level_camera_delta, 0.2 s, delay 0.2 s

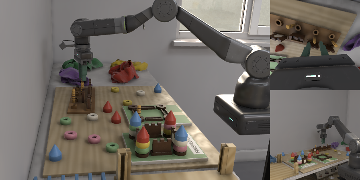R -220 411 1434, 0 100 0, -43 0 90, 32. Base. Camera 1339, 1 31 95, 100 -4 0

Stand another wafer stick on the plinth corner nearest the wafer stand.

R501509498
